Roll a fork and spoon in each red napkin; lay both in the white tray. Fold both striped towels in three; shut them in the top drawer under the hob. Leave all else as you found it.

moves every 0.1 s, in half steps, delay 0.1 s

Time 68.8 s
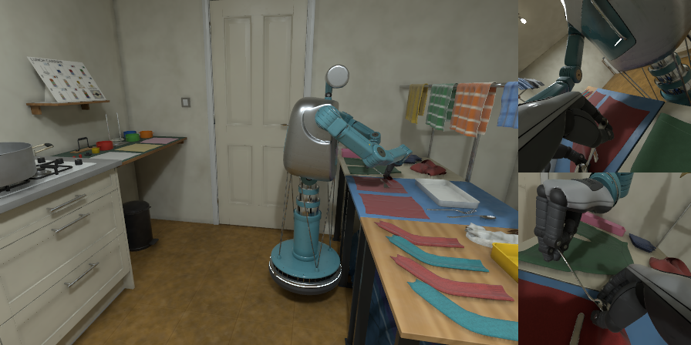C517 R696634665471595514546501589021t515528624i521560625m504566625e645585592 L672622679486595473542531585000t514457624i517447625m506455563e656558766

hold
R500498500i500499500 L500496500
R500494500t500501500i500499500 L500494500
R500490500t500500501i500500501m500499501e508490490 L500492500
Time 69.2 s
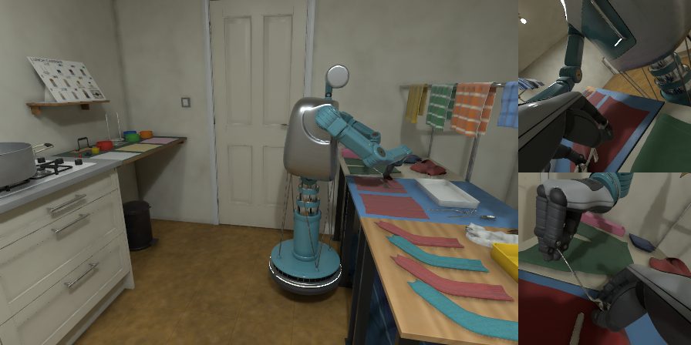C517 R696634665471595514546501589019t515528623i521560625m504566624e645585592 L672621679486595473542531585000t514457624i517447625m506455563e656558766

R500488500t500502501i500497501m500497501e510486488 L500490500
R502488500t500503501m500496501e506488491 L500490500
R500488500t500505500i500494500m500495500 L500490500
R500492500t500505500i500494500m500495500 L500492500
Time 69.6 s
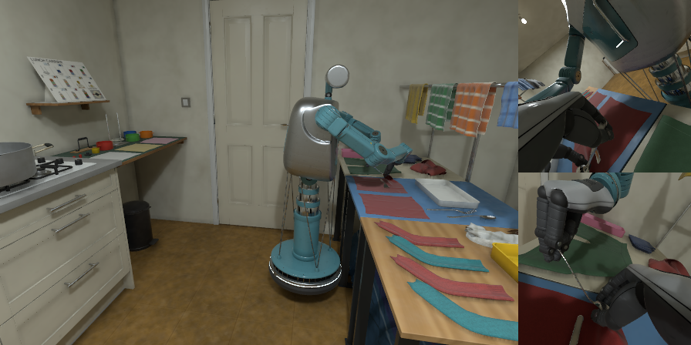C517 R696631665471595514546501589016t515530624i521558626m504563625e646583590 L672619679487595473542531585000t514457624i517447625m506455563e655557767

Rt500505500i500494500m500494500
Rt500505500m500495500
Rt500505500i500497499m500494500
Rt500502499i500496499m500499499 Lt502492497i501509497
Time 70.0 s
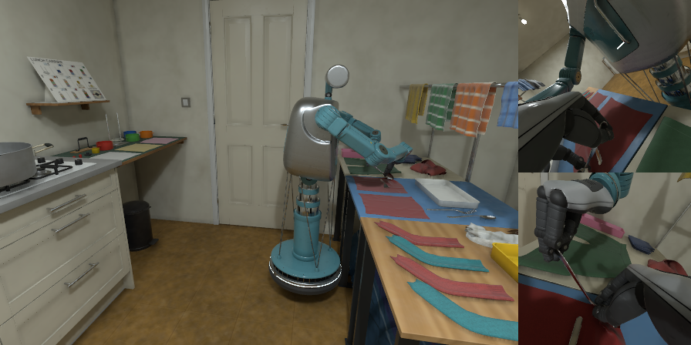C517 R696630665471595514546501589005t515535625i521552626m504558626e646582590 L672618679486595473542531585000t514457624i517447625m506455563e655557767

Rt501506498i499494498m500498498 Lt502490496i501511496
Rt502509497i499493498m500498498 Lt502488496i501512496
Lt502487495i502514494
Rt502507498m500497499 L500502500t503486495
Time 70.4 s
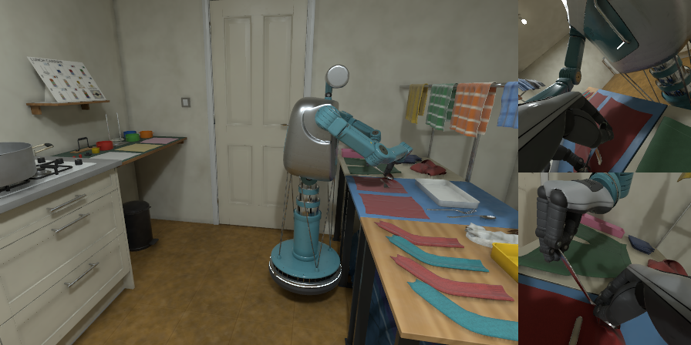C517 R696630665471595514546500589001t515536624i521549625m504556625e646582590 L672618679486595473542531585000t514457624i516447625m506455563e655557767

Rt502506498i500496498 L496506501t502494497i501507496m500500502
L492510503t502508500i500493500m500501504
L485514507t501519501i499484501m500501509
L479514510t501519501i499483501m500501506
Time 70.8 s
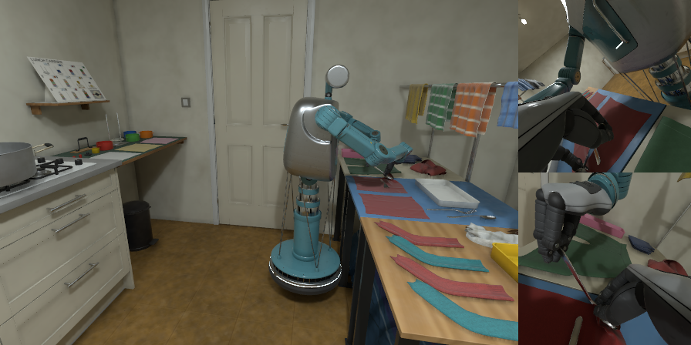C517 R696630665471595514546500589000t515537624i521549625m504556625e646582590 L671620679486595473542531585000t514458623i516446624m507455564e655557767

L476508513
L474504513i499495500m500500502e484490515
L472502515m500500502e484488515
L474500515m500500502
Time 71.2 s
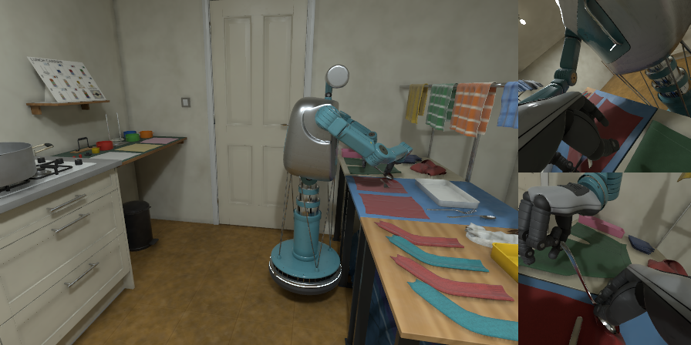C517 R696630665471595514546501589000t515538624i522550625m504554625e646582590 L666622681486595473542531585018t515476624i515430626m507456571e652557770

L480498514m500500502
L486500511m500500502
L491500506t500499500
hold
